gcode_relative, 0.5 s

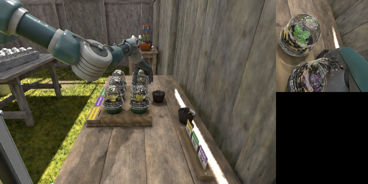R 611 82 146, -13 -12 -98, 90 41 -17, 85, tips 15 -4 124, 21 96 125, 4 95 125, -12 89 122, -28 91 108. Base. Camera 312 -680 470, 31 85 -43, 94 -35 -1

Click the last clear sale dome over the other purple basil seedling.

G91 G1 X-12.8 Y-6.1 Z-9.0 A3.1 B-6.8 C0.5 S70.0
